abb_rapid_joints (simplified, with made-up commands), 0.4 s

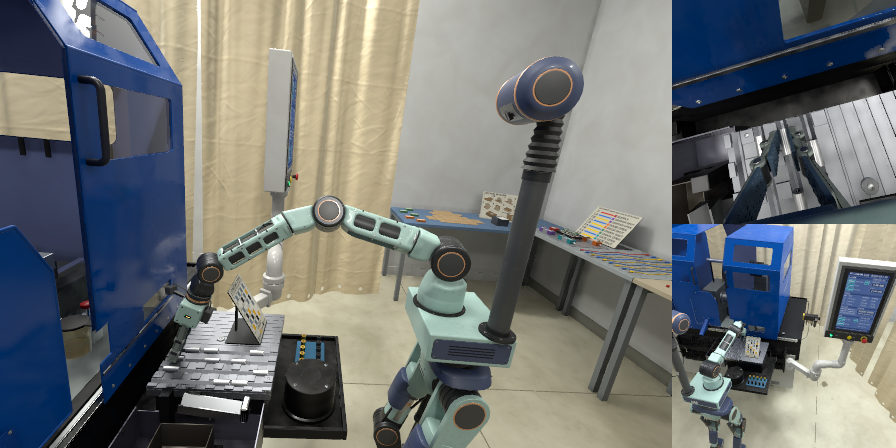R joints 8 71 30 57 -41 40 22, 775 70 872, 33 3 -94, 6 -100 -1, 17. Torso joints 429. Base. Camera 375 886 1514, -2 -96 -26, -100 0 9
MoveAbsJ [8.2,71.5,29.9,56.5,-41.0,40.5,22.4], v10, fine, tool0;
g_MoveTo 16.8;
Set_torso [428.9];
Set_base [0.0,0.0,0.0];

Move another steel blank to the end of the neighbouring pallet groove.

MoveAbsJ [8.2,70.9,29.2,58.1,-41.4,39.2,23.4], v20, fine, tool0;
g_MoveTo 30.0;
Set_base [-0.1,-0.2,0.0];
